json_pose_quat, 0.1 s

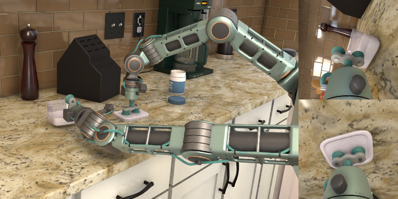R 663 -272 981, 0 0 -100, 66 75 0, 0. L 840 -101 1043, 66 -75 0, 1 1 -100, 0. Camera 445 1093 1475, 11 -95 -30, -99 -13 7
{"right": {"position": [0.663, -0.272, 0.981], "rotation": [0.002, 0.353, 0.936, -0.001], "gripper": 0.000}, "left": {"position": [0.840, -0.101, 1.043], "rotation": [0.252, -0.244, 0.664, -0.660], "gripper": 0.000}}

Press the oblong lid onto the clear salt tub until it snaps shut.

{"right": {"position": [0.664, -0.268, 0.995]}, "left": {"position": [0.833, -0.102, 1.053], "rotation": [0.259, -0.240, 0.656, -0.667]}}
